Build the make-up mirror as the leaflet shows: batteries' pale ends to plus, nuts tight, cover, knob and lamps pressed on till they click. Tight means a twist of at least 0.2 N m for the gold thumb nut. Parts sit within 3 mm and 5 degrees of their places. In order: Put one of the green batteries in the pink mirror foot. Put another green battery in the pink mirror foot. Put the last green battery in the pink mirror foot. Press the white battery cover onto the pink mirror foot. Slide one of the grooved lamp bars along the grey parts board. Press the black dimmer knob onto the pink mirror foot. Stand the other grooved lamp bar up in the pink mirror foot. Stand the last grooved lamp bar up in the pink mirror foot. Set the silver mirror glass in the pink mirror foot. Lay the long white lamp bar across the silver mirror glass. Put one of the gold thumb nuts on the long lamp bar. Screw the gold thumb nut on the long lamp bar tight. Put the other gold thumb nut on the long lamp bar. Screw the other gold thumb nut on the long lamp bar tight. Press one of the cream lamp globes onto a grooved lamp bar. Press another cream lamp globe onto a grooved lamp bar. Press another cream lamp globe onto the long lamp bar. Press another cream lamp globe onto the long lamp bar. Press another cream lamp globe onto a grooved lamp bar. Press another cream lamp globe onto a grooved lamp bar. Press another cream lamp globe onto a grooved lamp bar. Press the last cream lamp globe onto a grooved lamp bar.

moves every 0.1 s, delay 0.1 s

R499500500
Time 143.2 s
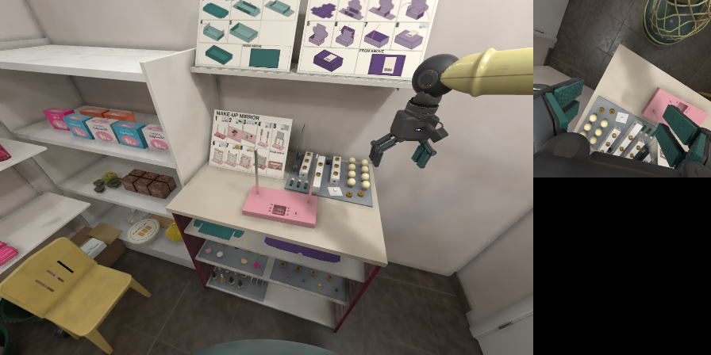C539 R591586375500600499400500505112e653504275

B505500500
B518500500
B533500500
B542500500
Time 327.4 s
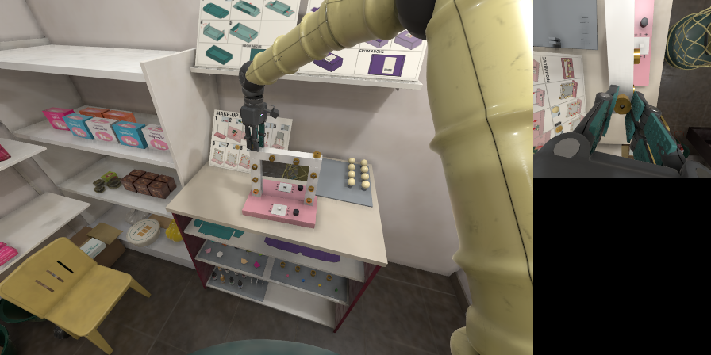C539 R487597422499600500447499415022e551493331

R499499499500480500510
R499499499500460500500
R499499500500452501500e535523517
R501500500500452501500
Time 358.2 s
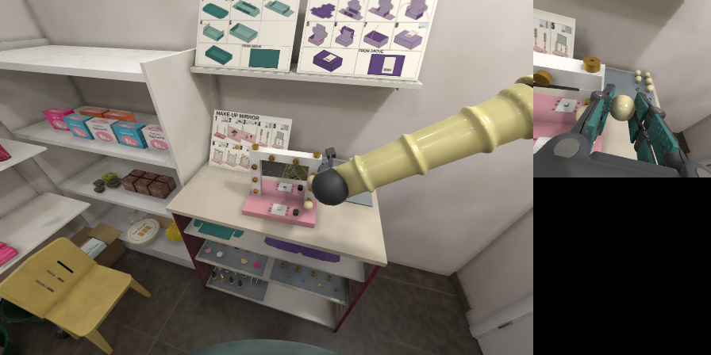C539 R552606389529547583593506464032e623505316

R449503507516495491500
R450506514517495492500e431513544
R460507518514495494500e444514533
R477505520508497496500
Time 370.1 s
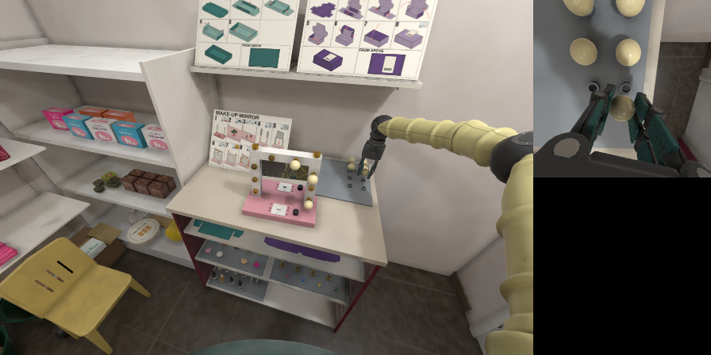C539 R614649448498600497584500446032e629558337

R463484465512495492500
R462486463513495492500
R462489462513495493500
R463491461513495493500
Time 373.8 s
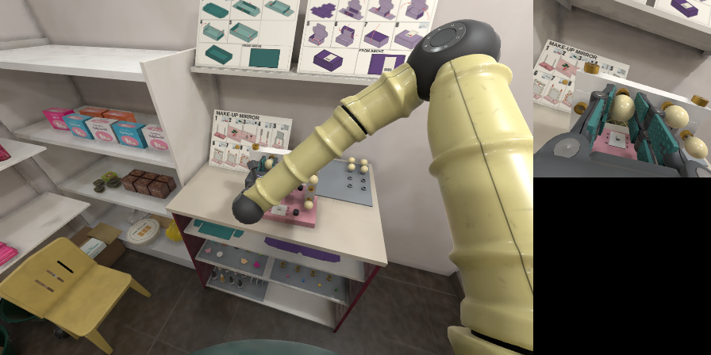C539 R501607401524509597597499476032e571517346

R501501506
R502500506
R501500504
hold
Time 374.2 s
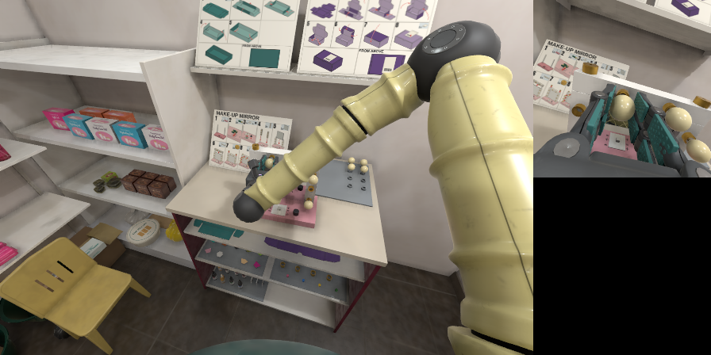C539 R501607403524509597597499476032e572517347

hold
hold
R502503509
R504504516
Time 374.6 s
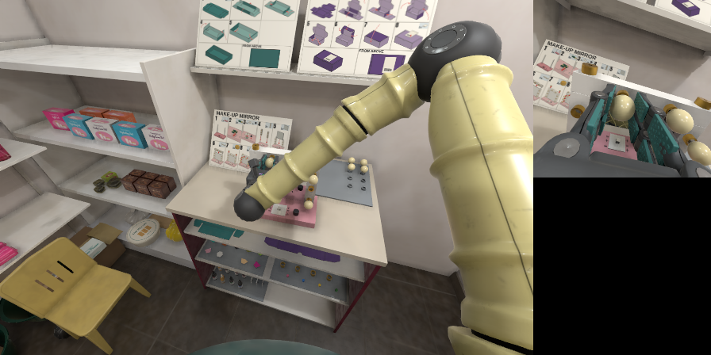C539 R501607404524509597597499476032e572518347

R504504513
hold
R500504500
R498501493
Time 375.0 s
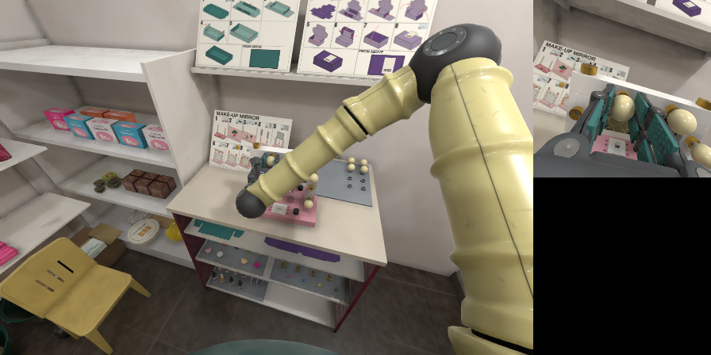C539 R502607407524508597597499476032e573518347

R499500495
hold
hold
hold
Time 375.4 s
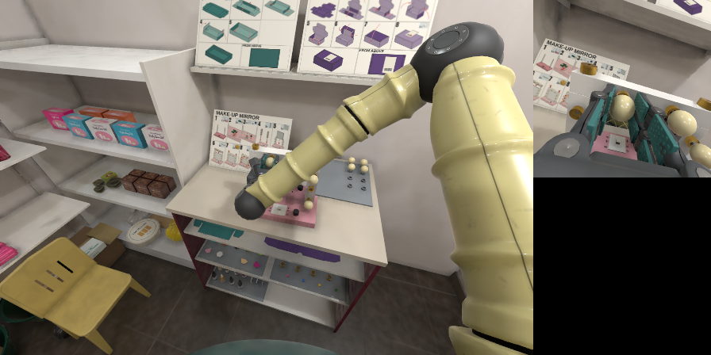C539 R502607405524510597597499476032e573518346

R499499497500500500511
hold
hold
hold
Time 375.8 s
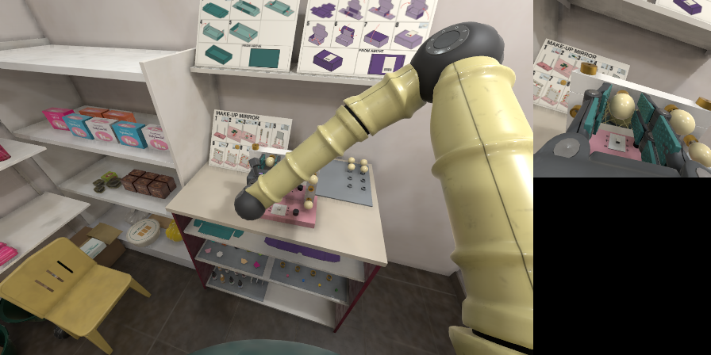C539 R501607405524510597597499476043e573518346

hold
R500500500
hold
hold
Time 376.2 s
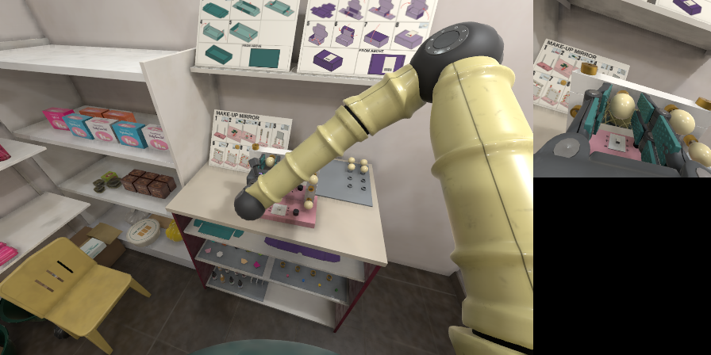C539 R501607404524510597597499476043e573518346

hold
hold
hold
hold
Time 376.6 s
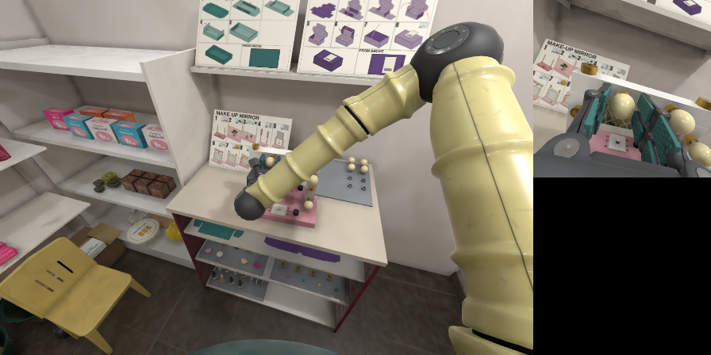C539 R501607404524510597597499476043e573518346

R499500500
hold
hold
hold
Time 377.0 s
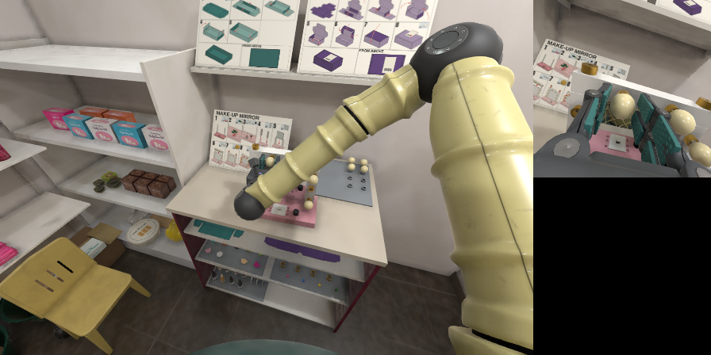C539 R501607404524510597597499476043e573518346

hold
hold
hold
hold
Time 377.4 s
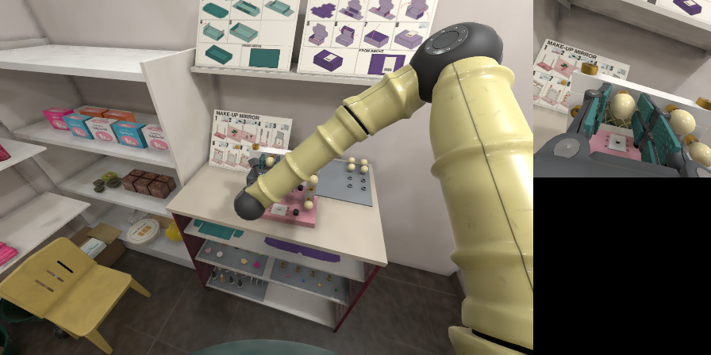C539 R501607404524510597597499476043e573518346

hold
hold
hold
hold
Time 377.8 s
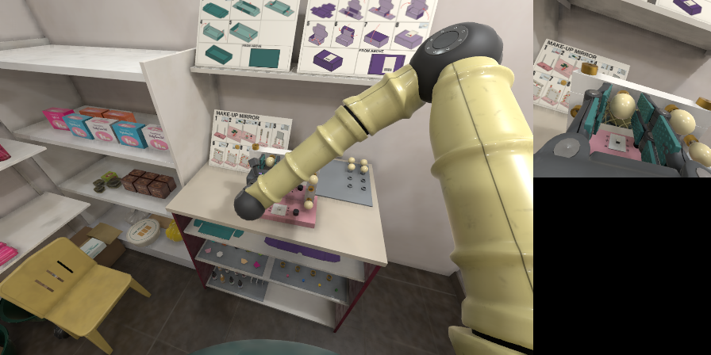C539 R501607404524510597597499476043e573518346

hold
hold
hold
hold
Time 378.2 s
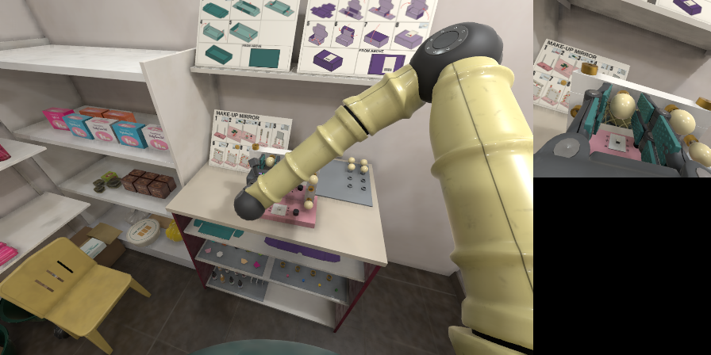C539 R501607404524510597597499476043e573518346

hold
hold
hold
hold
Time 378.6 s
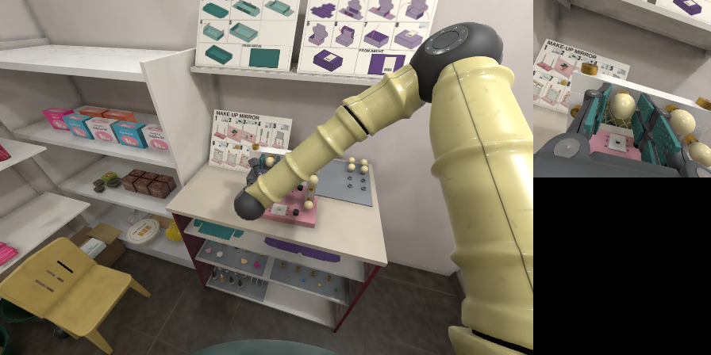C539 R501607404524510597597499476043e573518346

R497500488e494497500
R495500477500501501500e492497500
R500499470499504504500
R511499470497507508500
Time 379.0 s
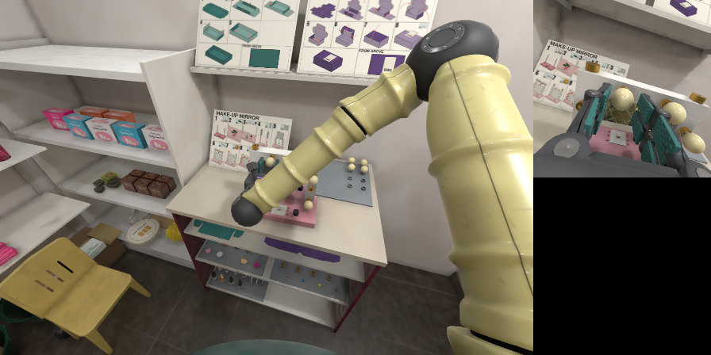C539 R500607398525510596597500475043e571517347

R525498473496510512500
R535496477495511513500
R542496482494511513500e551504489
R547496487493511514500e558503483
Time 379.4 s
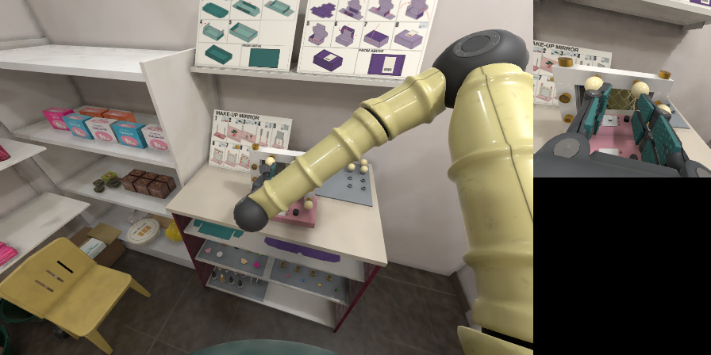C539 R511606386535522591591514461043e583520345

R550497493493511514500e563505478
R552499498493510514500e564508474
R551501502493510513500
R549502506492510513500
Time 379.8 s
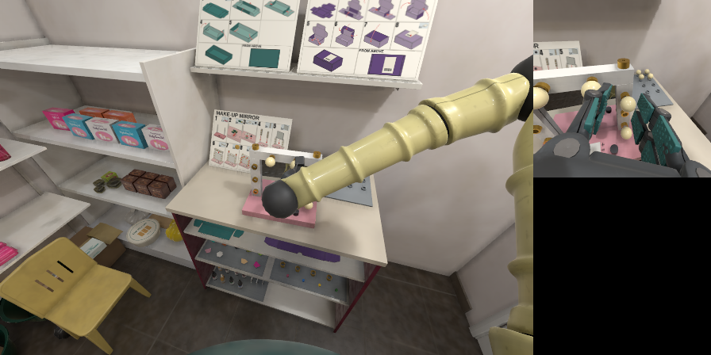C539 R533606384542540582580527446043e609522336

R546504510492510513500
R544505514492510513500
R542507517492510513500
R539508520492510513500
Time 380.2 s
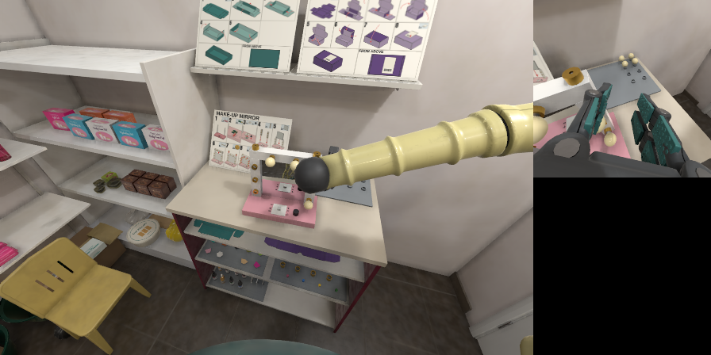C539 R553608389544557569564534431043e633529324

R536510522492510513500
R534512525493510513500
R533513527493510513500
R531513529493510513500
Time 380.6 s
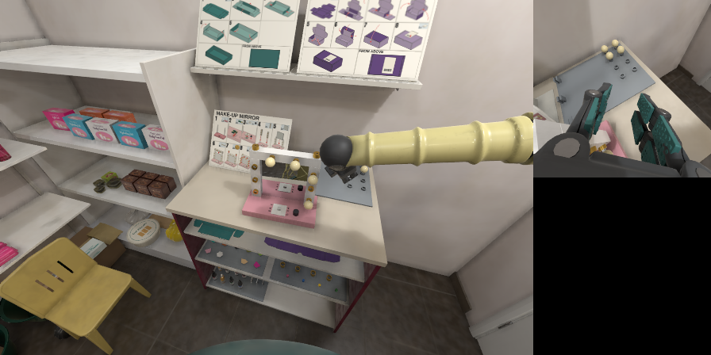C539 R567612398541571557548536420043e646536315

R528514531493509513500
R527516532493510513500
R525516534493510513500
R524517535493510513500
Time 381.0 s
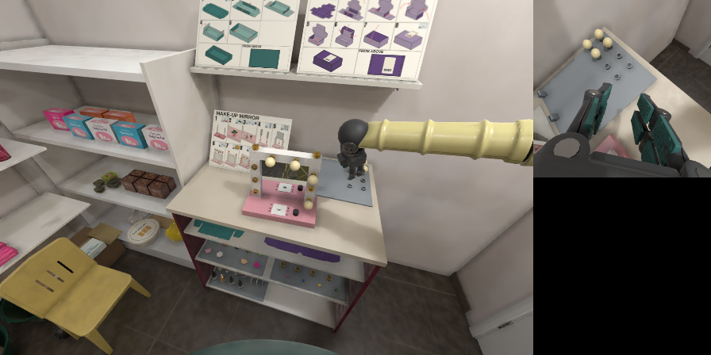C539 R580618412533585542527534410043e651543313

R523517536494510513500
R521518536494510513500e495521513
R520519537494511513500
R520520539494511513500
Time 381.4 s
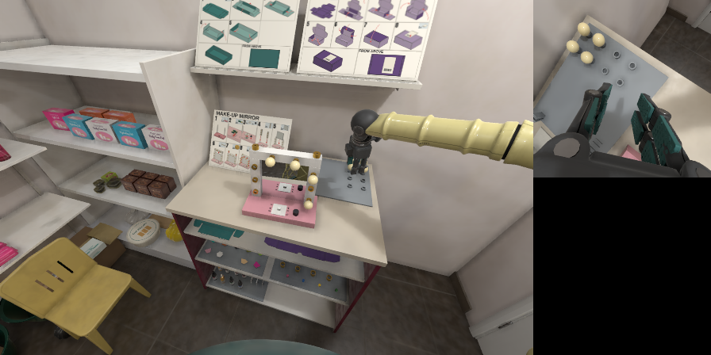C539 R591627430519595526503526403043e649550317

R519520540495511512500
R518521540495511512500
R518521541495511512500
R518522542496512512500
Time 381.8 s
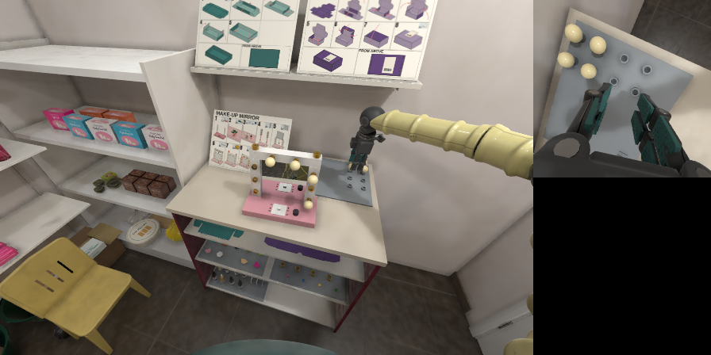C539 R600636447503599515482515403043e642559327

R516521541496512511500
R514520538496511510500
R511516532497509509500
R508513524498507506500
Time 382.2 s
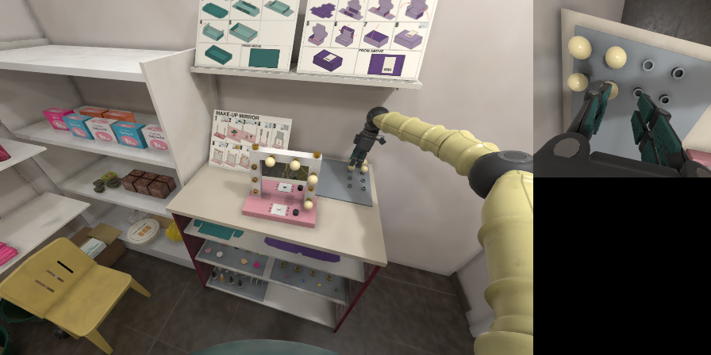C539 R607644465488599508464503407043e628571340

R504507513500504503500
hold
hold
hold
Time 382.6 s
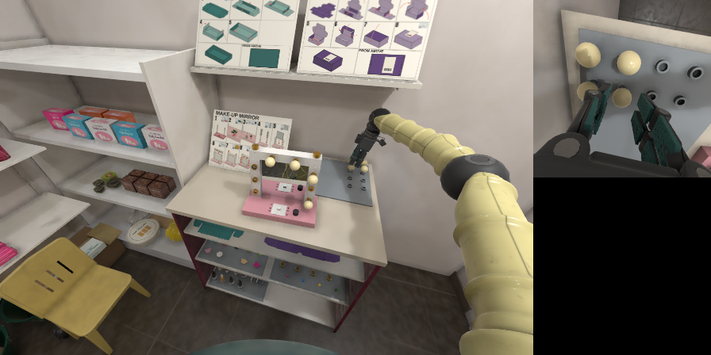C539 R609647470483598508460500409043e618577346

hold
hold
R498499500
hold
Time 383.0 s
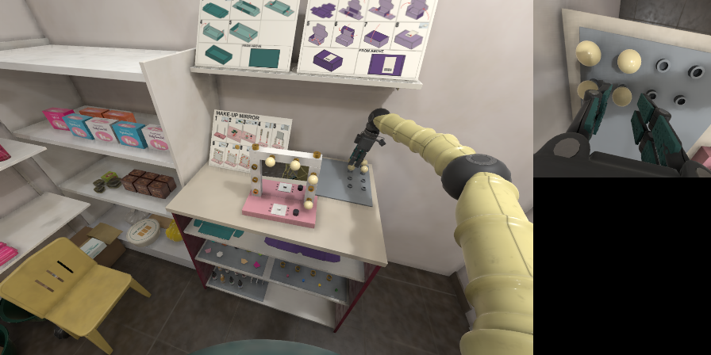C539 R609647470483598508460501409043e619577346

hold
hold
hold
hold
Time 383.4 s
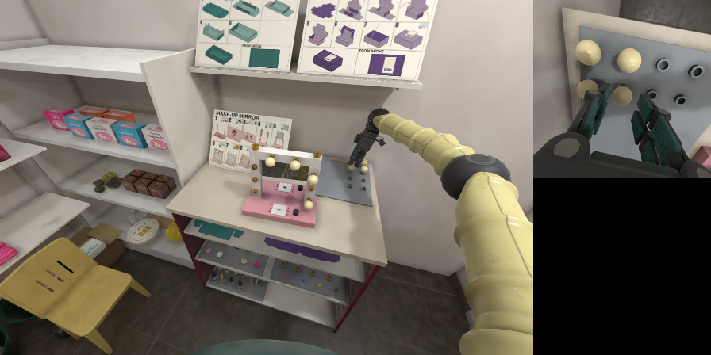C539 R609647470484598508460501408043e618577346

hold
hold
hold
R498510501
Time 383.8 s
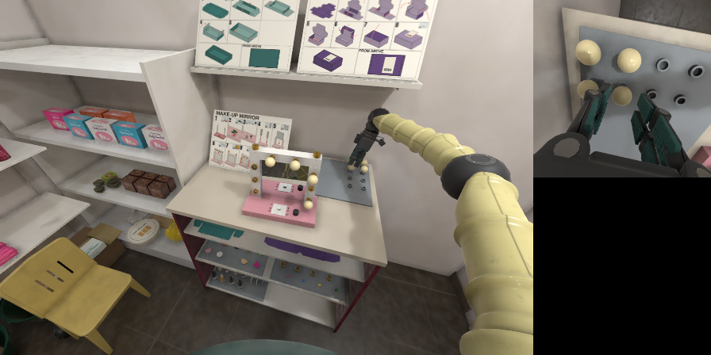C539 R609647470483598508460501408043e618577346

R496520502
R496525502
R497521501
R498513500500500500500
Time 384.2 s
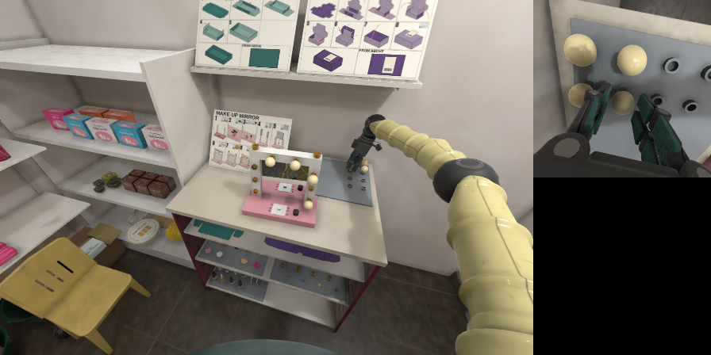C539 R608655471483598508460500408043e616581347

hold
hold
R499499499500500500460
R500499500500500500460
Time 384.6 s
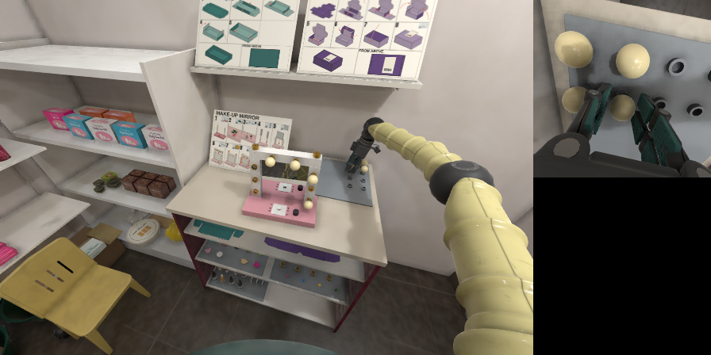C539 R607658471483598508460500408043e615583347

R500499500500500500460
R499499500500500500468
hold
hold
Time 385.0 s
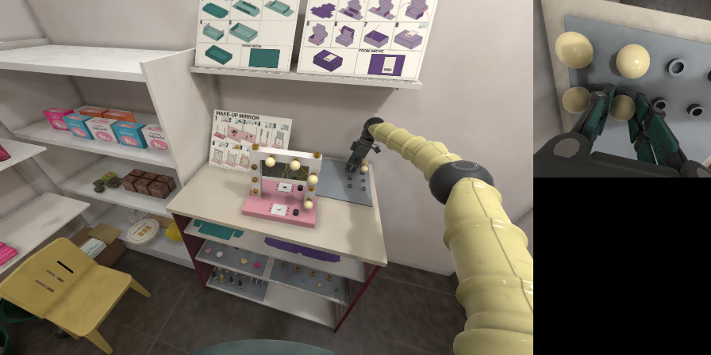C539 R607657471483598508460500408032e615583347

hold
hold
hold
hold
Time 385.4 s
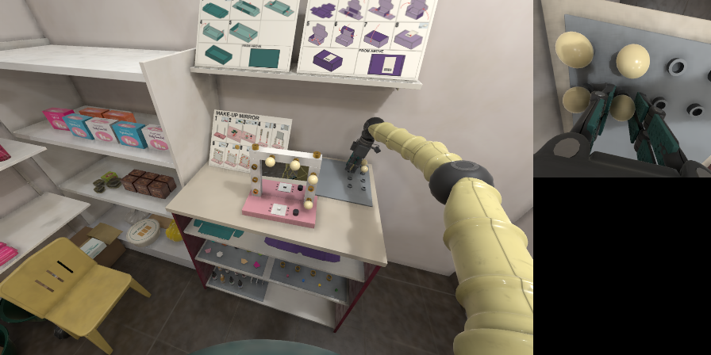C539 R607657471483598508460500408032e615583347

hold
R500499499
hold
hold
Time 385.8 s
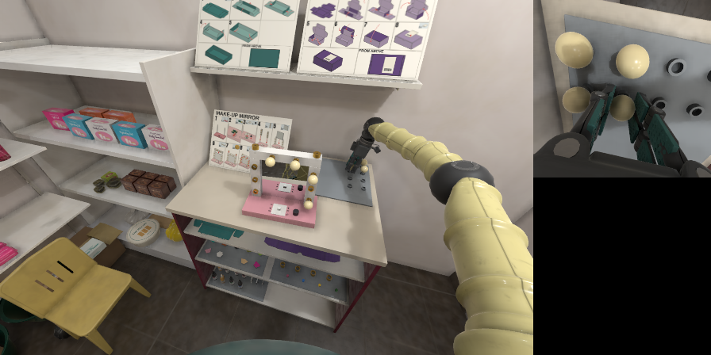C539 R608657471483598508460500409032e615582347

hold
hold
hold
hold
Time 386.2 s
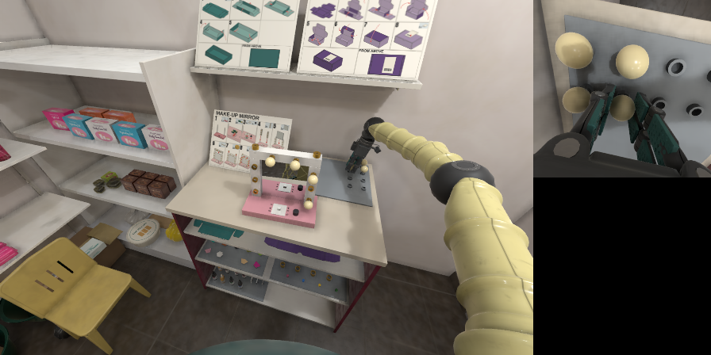C539 R608657471483598508460500408032e615582347

hold
hold
hold
hold
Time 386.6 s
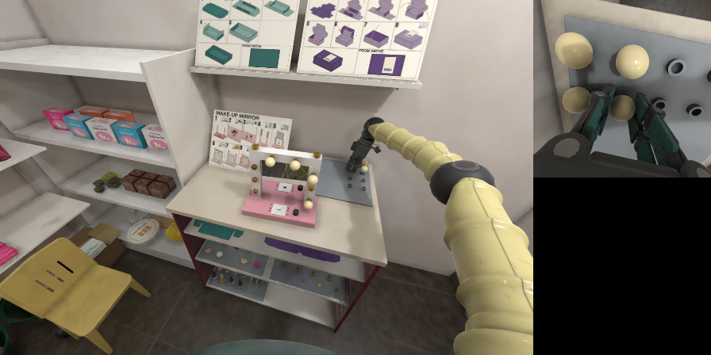C539 R608657471483598508460500408032e615582347

hold
hold
hold
hold
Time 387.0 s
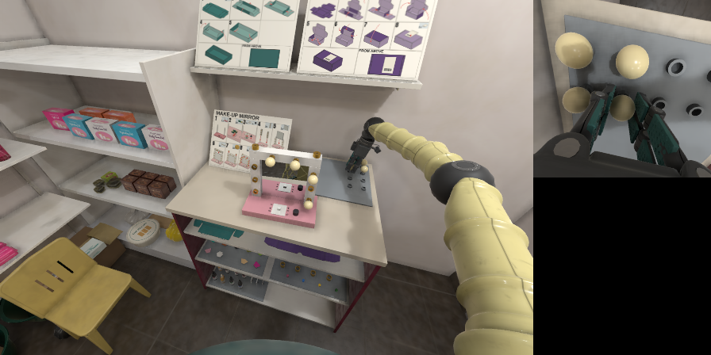C539 R608657471483598508460500408032e615582347

hold
hold
hold
hold
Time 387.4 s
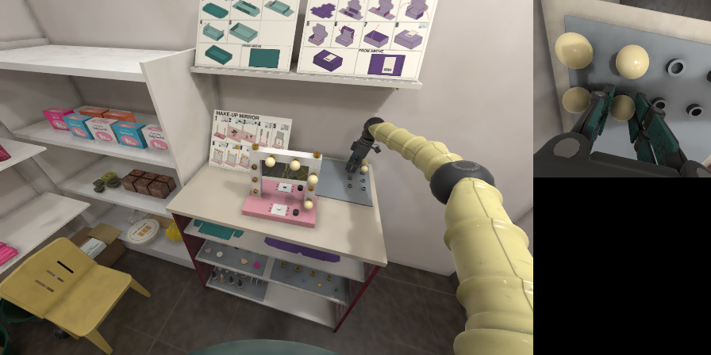C539 R608657471483598508460500408032e615582347

hold
hold
hold
hold
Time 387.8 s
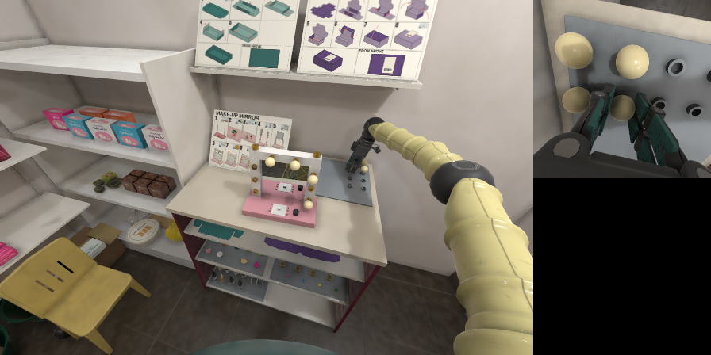C539 R608657471483598508460500408032e615582347

hold
hold
hold
hold
